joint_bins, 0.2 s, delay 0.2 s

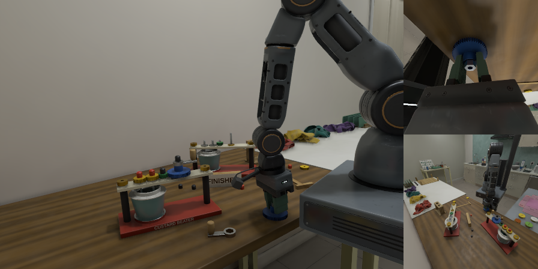R joints -27 30 142 -19 15 -20, 287 100 28, -6 -13 -99, 92 -40 0, 24. Torso joints 576. Base. Camera -54 691 365, 71 -68 -19, -70 -71 -6

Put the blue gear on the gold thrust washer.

144 110 119 137 154 107 45 128 128 128 128
